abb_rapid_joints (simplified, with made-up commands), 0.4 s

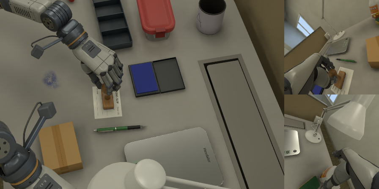R joints 96 17 -77 91 -119 93 -110, 509 9 235, 0 0 -100, 100 0 0, 96, tips 15 -12 123, 21 106 124, 4 106 125, -13 107 122, -28 104 102. L joints -47 39 47 132 61 -50 -3, 331 360 70, 27 -2 -96, -96 5 -27, 23, tips 16 -28 124, 22 -64 125, 3 -66 126, -12 -59 122, -28 -61 109. Torso joints 601. Camera 783 -170 1103, -29 46 -84, 84 55 1
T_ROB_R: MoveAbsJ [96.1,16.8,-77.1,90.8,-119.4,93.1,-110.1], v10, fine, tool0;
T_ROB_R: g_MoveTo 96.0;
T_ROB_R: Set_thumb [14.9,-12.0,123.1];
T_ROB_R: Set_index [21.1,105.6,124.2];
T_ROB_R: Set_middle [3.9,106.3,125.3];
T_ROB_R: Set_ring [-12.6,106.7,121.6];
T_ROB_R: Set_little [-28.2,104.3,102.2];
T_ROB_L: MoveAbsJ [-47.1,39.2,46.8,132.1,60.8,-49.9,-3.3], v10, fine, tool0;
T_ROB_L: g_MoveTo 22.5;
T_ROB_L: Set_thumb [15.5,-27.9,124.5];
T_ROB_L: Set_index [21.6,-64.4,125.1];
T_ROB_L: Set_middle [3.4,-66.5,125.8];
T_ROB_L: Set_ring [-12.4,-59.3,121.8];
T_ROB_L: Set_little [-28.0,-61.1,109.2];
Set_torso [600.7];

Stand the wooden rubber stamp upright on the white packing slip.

T_ROB_L: MoveAbsJ [-47.0,39.1,46.3,132.0,60.5,-49.6,-3.4], v10, fine, tool0;
T_ROB_L: g_MoveTo 7.3;
T_ROB_L: Set_thumb [15.5,-45.2,119.4];
T_ROB_L: Set_index [20.6,-56.1,122.7];
T_ROB_L: Set_middle [4.2,-58.1,122.9];
T_ROB_L: Set_ring [-12.4,-58.9,121.8];
T_ROB_L: Set_little [-27.9,-61.8,109.2];
